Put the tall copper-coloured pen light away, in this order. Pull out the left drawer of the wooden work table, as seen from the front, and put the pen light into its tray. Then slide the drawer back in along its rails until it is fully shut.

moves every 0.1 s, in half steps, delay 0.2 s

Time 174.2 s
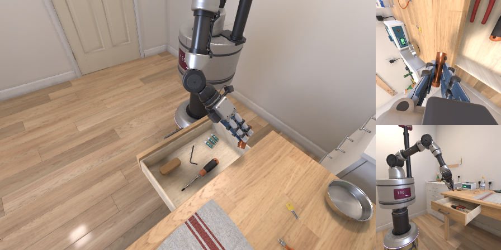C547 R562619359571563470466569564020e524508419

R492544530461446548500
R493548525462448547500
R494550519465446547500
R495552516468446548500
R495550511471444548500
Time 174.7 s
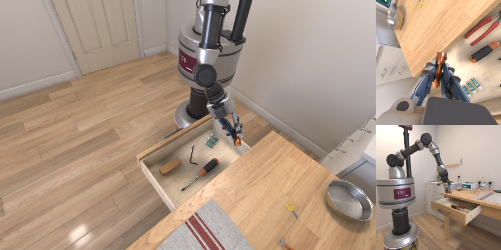C547 R560629368554580473420558511020e529504420

R498552511475442548500
R497558507480442547500
R496566505483444545500
R498578504490456534500
R498584501496470522500
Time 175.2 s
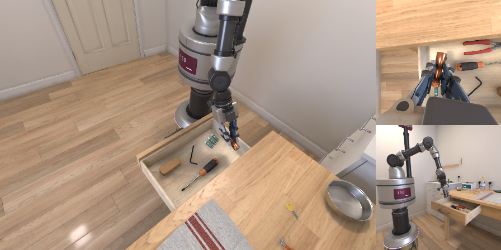C547 R559643371531591474412518457020e538508418

R500580500498484511500
R499560498
R499532498
R499510498
hold
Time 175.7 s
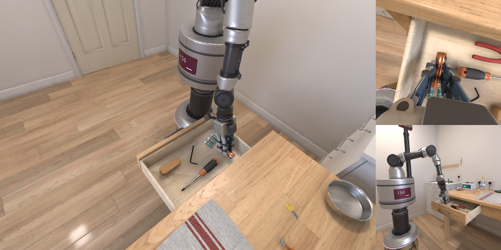C547 R558663372520595476423500436020e544524412

hold
hold
R500502500
R500508500
R500510500
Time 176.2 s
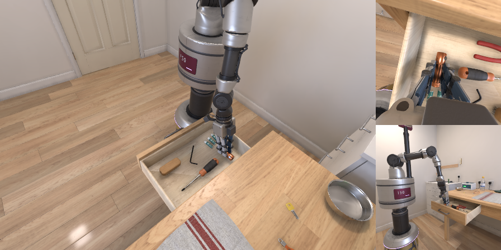C547 R558664372520595476423500436020e544525412

R500510500
R500508500
R500510500
R500510500
R500510500
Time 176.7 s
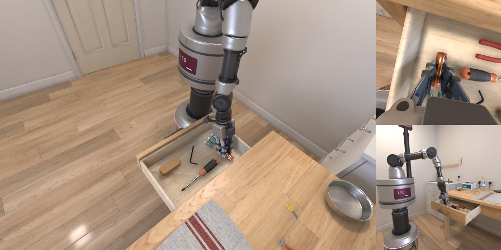C547 R558666372520595476423500436020e544527412

R500500500
hold
hold
hold
hold
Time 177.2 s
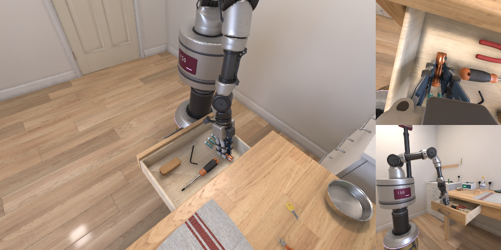C547 R558667371520595476423500436020e544527412

hold
R500500500500500500516
hold
hold
hold
hold
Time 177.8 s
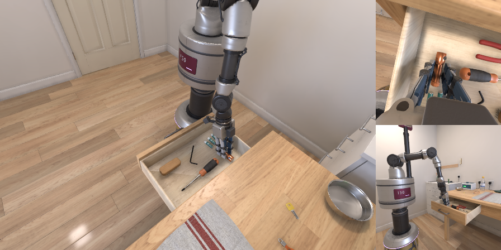C547 R558667371520595475423500436030e544527412

hold
R497488502
R495468506
R493440510
R489416513
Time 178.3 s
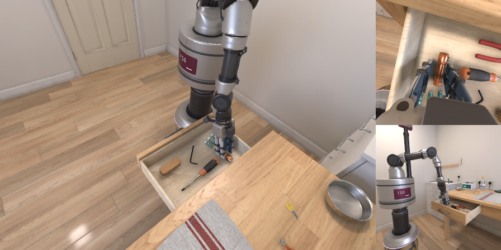C547 R558665372520595476423500436036e544527412

R479400518
R461394528498500501500
R435408537
R410436546
R390466550503498500500
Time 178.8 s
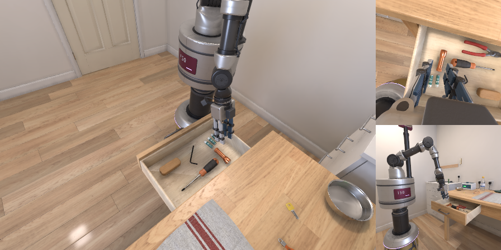C547 R552642376520595474423499437036e540506419

R382486551504498502500
R379498551504500502500
R379502551
R379504551501500502500
R379504551
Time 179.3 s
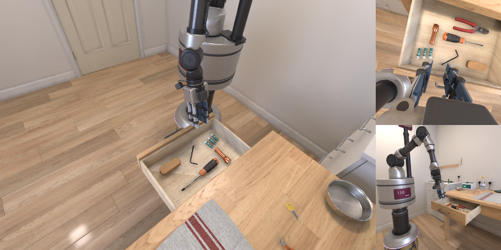C547 R524635389519595476423499436036e520496427

R385518549502500503500
R393542543504500505500
R420574533505500504500
R456600517
R487606502503500500500
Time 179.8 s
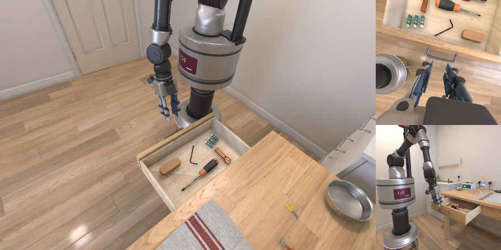C547 R494641401518596477423499436036e498499434

R506592488
R518562477
R527530468
R528508467
R525502470
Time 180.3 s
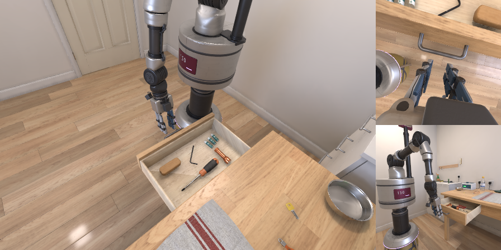C547 R493662399518596479423500436036e490520428

R518502480
R513500481
hold
hold
R518500474
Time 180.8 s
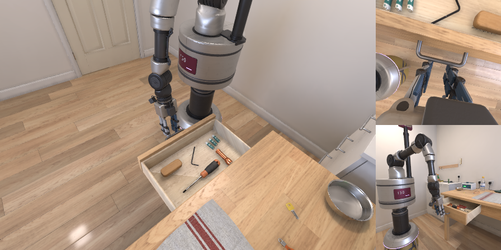C547 R497663395517596480423500436036e495521424

R534500455
R554502431495500496500
R566502417493500493500
R575502406491500491500
R580502402490500493500
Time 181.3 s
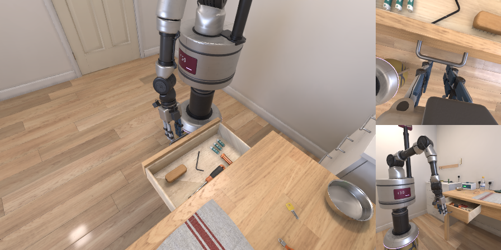C547 R503663387518596478423500436036e500522421

R582502401490500493500
R580500402491500491500
R582500401491500491500
R582500401490500493500
R575500406491500494500
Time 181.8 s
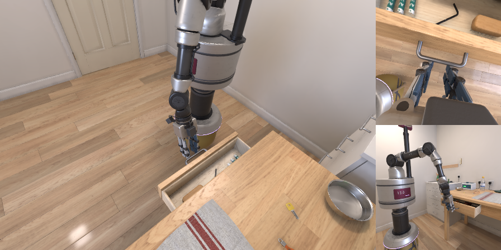C547 R521664365523593472423500436036e514528415

R571498411494500495500
R562496423
R550496436
R538496453
R527496466
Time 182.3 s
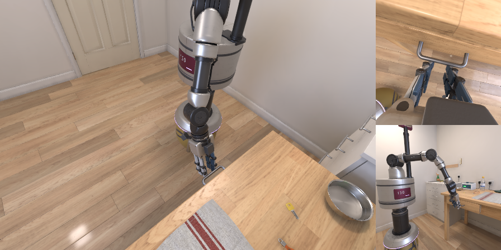C547 R537665346526591469423500436036e526537411

R518496477
R513496481
R513496483
R511494485
R509494486
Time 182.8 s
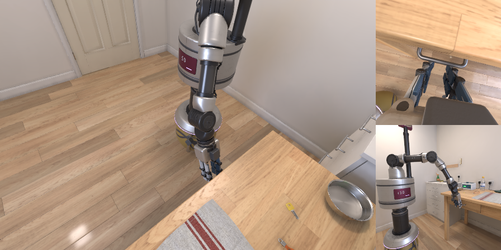C547 R541665341527591469423500436036e529540410

R509496486
R509496486
R509496486
hold
R509496489
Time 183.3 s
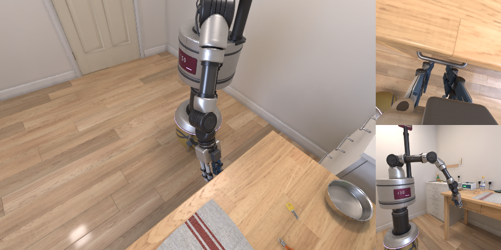C547 R542665340527591469423500436036e530541410

R509496489
R509496486
R511494485
R514494482
hold
R513494481
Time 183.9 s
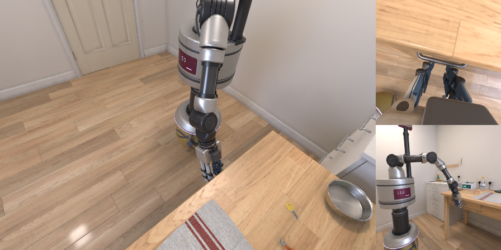C547 R543665340527591469423500436036e530541410

R513494481497500500497
R513494481497500500508
hold
R513494481496500498510
hold
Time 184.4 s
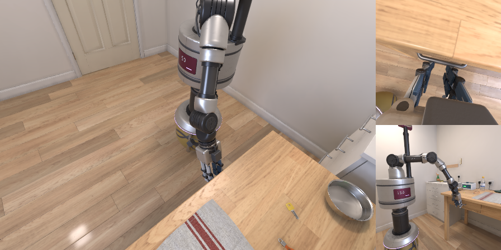C547 R543665340527591469423501436035e530542410

R511492482497500500495
R511488482497500500490
hold
hold
R496490501
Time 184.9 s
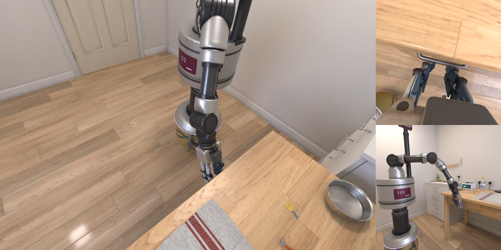C547 R543665340527591469423501436039e530542410

R478488521497500500540
R453476551497500500540
R438468575500502500540
R438446572500502500534
R450434564
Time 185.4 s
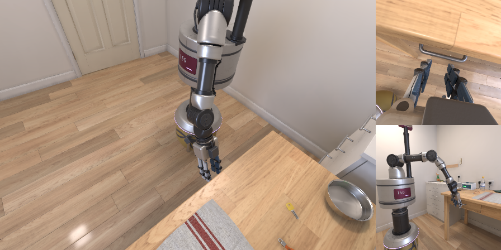C547 R539663345527591468424500436046e527536410

R462434550
R476448535
R487470517
R494486509
hold
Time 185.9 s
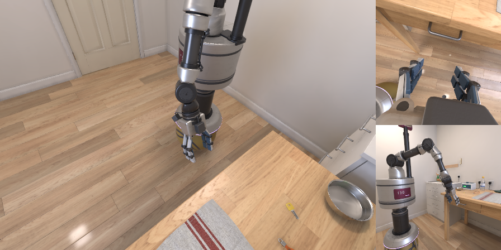C547 R527648359527591467423500436080e518517416

hold
hold
hold
hold
hold
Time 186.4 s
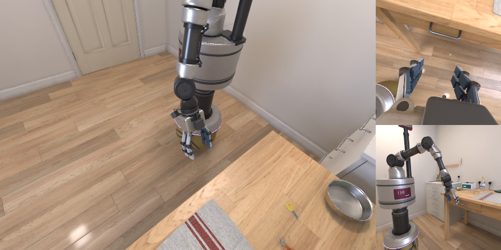C547 R526647360527591468423500436080e518516417

hold
hold
hold
hold
hold
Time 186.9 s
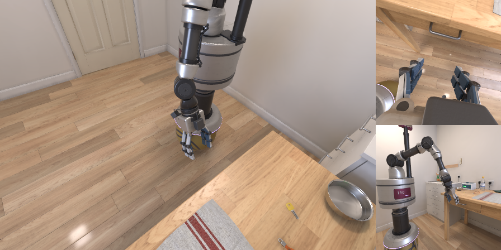C547 R526647360527591468423500436080e518516417

done
